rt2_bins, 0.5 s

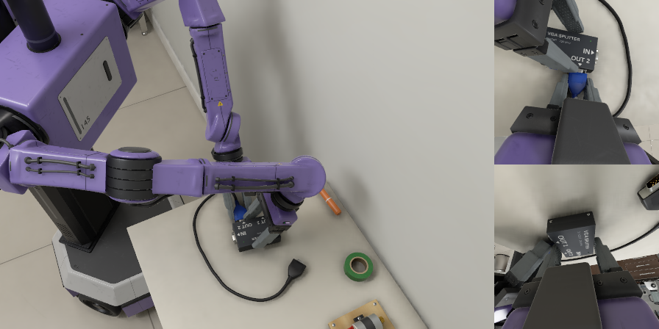R 549 -107 793, -41 -28 -87, 58 -82 -1, 64. L 496 -66 779, 37 -53 -76, -82 -57 0, 33. Camera 700 -567 1746, -20 54 -82, 94 33 -1

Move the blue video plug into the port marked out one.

0 129 127 128 128 128 128 108 123 136 128 128 128 128 255
